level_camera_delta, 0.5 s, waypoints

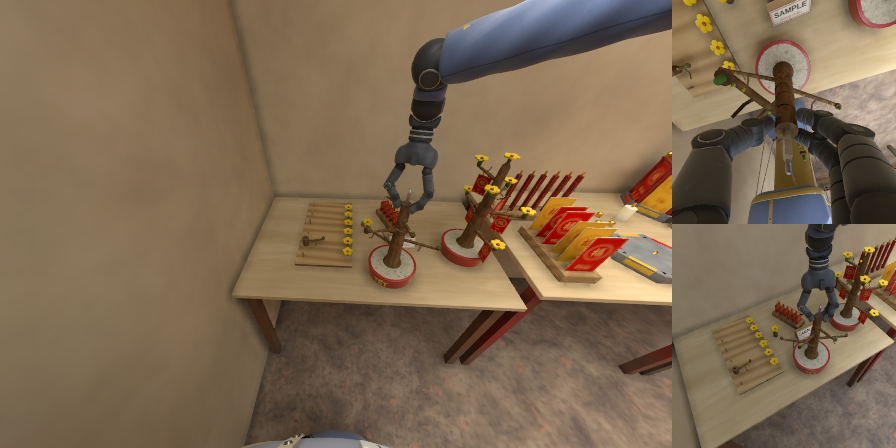R 207 399 544, -7 96 -25, 91 -4 -41, 25, tips 0 -24 176, 15 24 178, -15 23 178. Base. Head 3 41. Camera 720, 0 66 75, 100 0 0

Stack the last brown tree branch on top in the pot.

R502490504500500500523t500486500i500513500m500514500 B500500500
